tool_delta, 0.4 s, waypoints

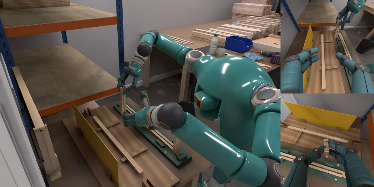R -83 483 874, -44 73 -52, -79 -6 60, 3, tips 0 -13 145, 12 8 146, -12 8 146. L -17 440 598, -42 54 73, 87 3 48, 43, tips 0 31 145, 12 -30 146, -12 -30 146. Base. Camera 676, 0 50 87, 100 0 0

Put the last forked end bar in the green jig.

R441572456478498524497t500519490i500486493m500485493 L517420583512484496501t500500500i500500500m500500500 B500500500
